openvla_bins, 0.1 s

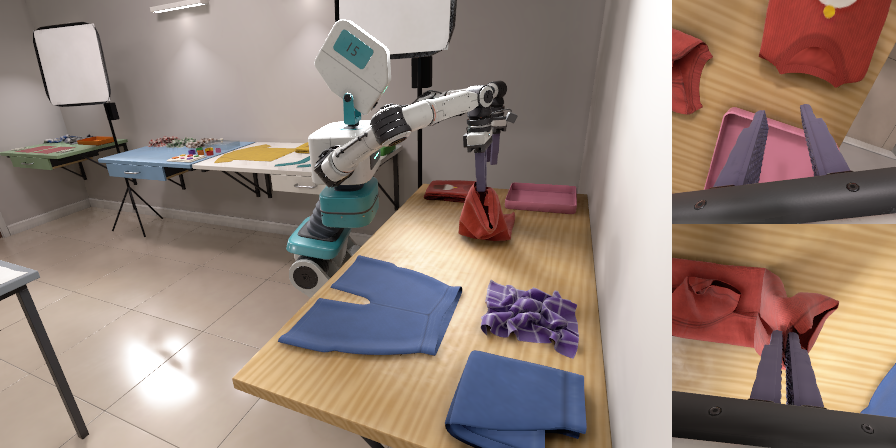R 435 -112 1233, 15 93 33, -47 36 -80, 6. L 601 -247 1595, 8 92 37, -2 -37 93, 38. Base. Camera 1369, -8 -92 -38

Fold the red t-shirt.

124 134 123 128 128 127 14 128 128 128 128 128 128 76 128 128 128
